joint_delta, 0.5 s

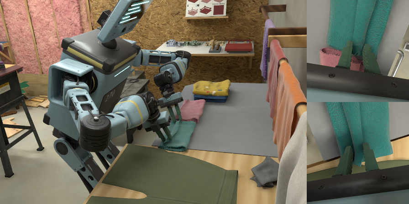R joints 101 52 -88 137 56 -74 -7, 411 -141 879, 34 24 -91, 93 4 36, 22. L joints 106 33 -94 132 53 -80 12, 407 59 879, 36 -21 -91, -93 -4 -37, 21. Torso joints 407. Base. Camera 760 -1219 1512, -32 87 -38, 94 32 -7

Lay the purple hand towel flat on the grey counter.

R507495510479578496480501 L499505519482574514475500 B500500500
